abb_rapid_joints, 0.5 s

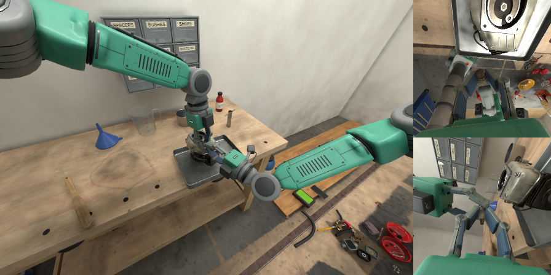R joints 92 28 52 121 -42 60 -141, 497 -4 1071, 71 71 0, 0 0 -100, 12. L joints 118 2 50 80 -41 -61 98, 513 13 1069, -12 -11 -99, 71 -71 0, 16. Torso joints 415. Base. Head 0 40. Camera 125 4 1429, 76 0 -64, 0 -100 0
T_ROB_R: MoveAbsJ [92.0,28.4,51.6,121.3,-42.1,59.9,-141.4], vmax, fine, tool0;
T_ROB_R: g_MoveTo 11.7;
T_ROB_L: MoveAbsJ [118.2,2.4,50.1,80.2,-40.6,-61.0,97.6], vmax, fine, tool0;
T_ROB_L: g_MoveTo 15.8;
Set_torso [415.5];
Set_base [0.0,0.0,0.0];
Set_head [0.0,40.1];

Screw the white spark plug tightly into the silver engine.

T_ROB_R: g_MoveTo 0.1;
T_ROB_L: MoveAbsJ [118.2,2.7,50.2,80.4,-40.5,-60.7,97.4], vmax, fine, tool0;
T_ROB_L: g_MoveTo 48.5;
Set_base [-0.1,-0.1,0.0];
